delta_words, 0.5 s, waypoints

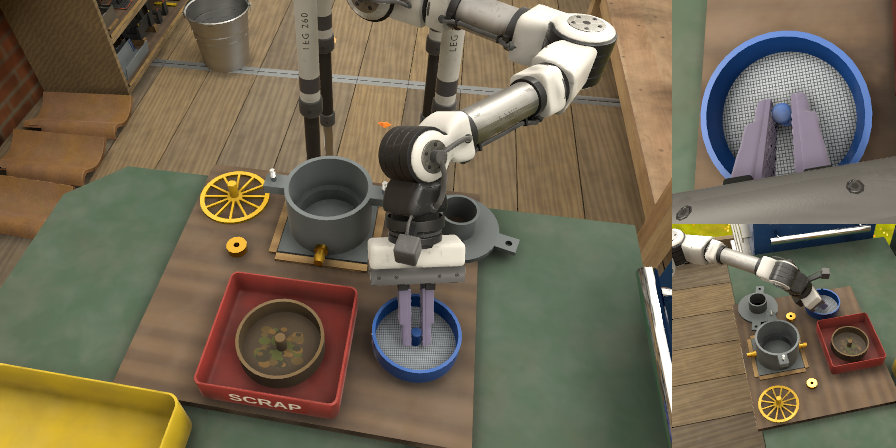R 81 625 340, 2 79 -61, -100 0 -2, 13. Camera 665, -2 77 64, 100 3 0

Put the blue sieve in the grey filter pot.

R left 18 up 84 away 32 close 5
